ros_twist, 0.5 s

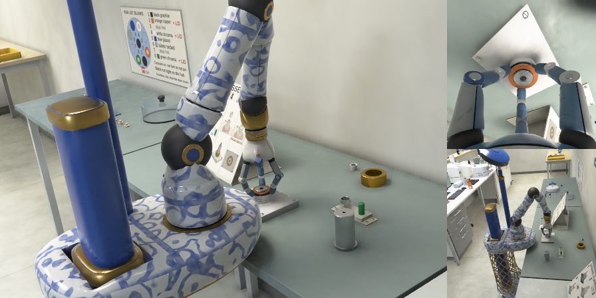R 343 133 55, 1 0 -100, -40 92 0, 47, tips 0 -29 147, 30 17 147, -26 15 146. Base. Camera -465 -1018 715, 49 80 -35, 82 -55 -12

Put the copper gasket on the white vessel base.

twist: {linear: {x: 0.000, y: 0.000, z: 0.000}, angular: {x: 0.00, y: 0.00, z: 0.00}}
gripper: {position: 0.053}
thumb: {thumb_x: 0.000, thumb_y: -0.018, thumb_z: 0.004}
index: {index_x: 0.021, index_y: 0.013, index_z: 0.006}
middle: {middle_x: -0.019, middle_y: 0.012, middle_z: 0.004}
cmd_vel: {linear: {x: 0.000, y: 0.000}, angular: {z: 0.000}}
